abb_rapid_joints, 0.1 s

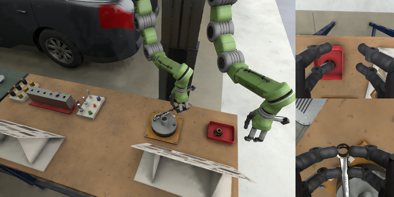R joints -43 8 16 84 127 137 128, 405 92 53, 3 0 -100, 74 67 2, 13, tips 18 -16 131, 18 13 129, -18 10 130, -18 -12 130. L joints 27 20 33 60 60 -147 -148, 535 432 146, 0 0 -100, 100 -1 0, 40, tips 18 28 147, 18 -28 147, -18 -28 147, -18 28 147. Torso joints 840. Base. Camera 1052 140 885, -61 -21 -76, -28 96 -4
T_ROB_R: MoveAbsJ [-42.6,8.1,16.2,84.3,126.8,136.9,128.2], vmax, fine, tool0;
T_ROB_R: g_MoveTo 12.9;
T_ROB_R: Set_thumb [17.7,-16.0,130.8];
T_ROB_R: Set_index [18.4,12.9,129.4];
T_ROB_R: Set_middle [-18.4,10.5,130.3];
T_ROB_R: Set_ring [-18.4,-12.0,129.6];
T_ROB_L: MoveAbsJ [27.3,20.1,32.6,59.9,59.8,-147.5,-147.9], vmax, fine, tool0;
T_ROB_L: g_MoveTo 40.1;
T_ROB_L: Set_thumb [18.4,28.0,147.1];
T_ROB_L: Set_index [18.4,-28.1,146.5];
T_ROB_L: Set_middle [-18.4,-28.2,146.8];
T_ROB_L: Set_ring [-18.4,27.8,146.8];
Set_torso [840.5];
Set_base [0.0,0.0,0.0];

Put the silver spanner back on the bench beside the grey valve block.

T_ROB_R: MoveAbsJ [-42.5,6.9,21.0,84.7,120.6,145.1,121.8], vmax, fine, tool0;
T_ROB_R: g_MoveTo 0.0;
T_ROB_R: Set_thumb [18.3,0.7,118.6];
T_ROB_R: Set_index [19.4,-9.5,112.8];
T_ROB_R: Set_middle [-17.4,-10.0,115.1];
T_ROB_R: Set_ring [-17.4,10.9,114.1];
T_ROB_L: MoveAbsJ [27.2,20.0,32.6,60.0,59.8,-147.5,-147.9], vmax, fine, tool0;
T_ROB_L: g_MoveTo 40.2;
T_ROB_L: Set_thumb [18.4,28.1,147.1];
T_ROB_L: Set_index [18.4,-28.2,146.5];
T_ROB_L: Set_middle [-18.4,-28.3,146.7];
T_ROB_L: Set_ring [-18.4,27.7,146.6];
Set_base [0.1,0.0,0.0];
